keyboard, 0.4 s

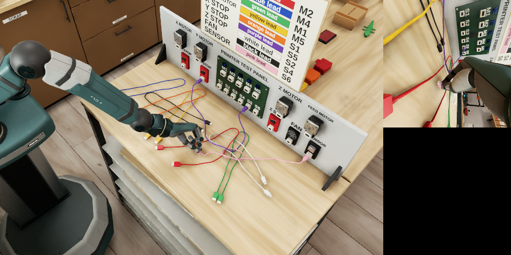R 13 990 686, 48 78 -41, 79 -16 60, 0, tips 12 44 124, 16 54 126, 7 45 65. Base. Camera 1009, -1 78 62, 100 1 0

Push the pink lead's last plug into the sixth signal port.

> a2 s2 thumb 1 -14 2 index -1 9 2 middle 0 -1 7
